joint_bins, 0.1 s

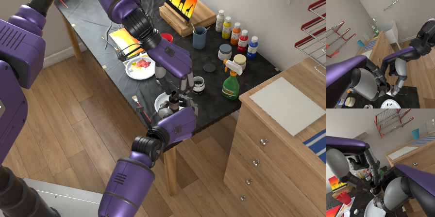R joints 71 -3 -80 80 50 -29 87, 668 463 203, -33 82 -47, 93 38 0, 39, tips 26 49 217, 41 114 219, 11 115 219, -17 71 102, -38 71 92. L joints -20 112 26 126 80 -49 46, 665 468 274, 0 -1 -100, -99 17 0, 15, tips 26 -59 218, 42 -98 220, 11 -102 219, -18 -75 98, -39 -74 89. Torso joints 401. Camera 865 -407 1339, -17 58 -80, 97 22 -5

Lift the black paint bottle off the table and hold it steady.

128 128 128 128 128 128 128 36 128 128 128 128 128 128 128 128 128 128 128 128 128 128 128 128 128 128 128 128 128 128 30 128 129 128 128 127 128 128 127 128 128 128 128 128 128 128 128
